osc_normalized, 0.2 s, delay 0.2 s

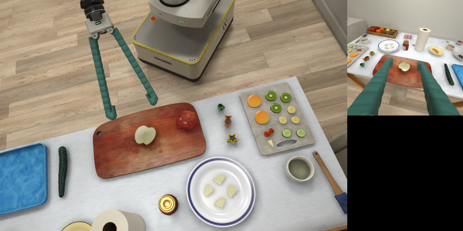R 895 325 159, 54 58 -61, 73 -68 0, 124. Camera 1111 717 937, -29 -29 -91, -47 87 -12

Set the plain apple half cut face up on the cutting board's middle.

[-0.003, -0.001, 0.006, -0.007, -0.002, -0.001, -0.30]
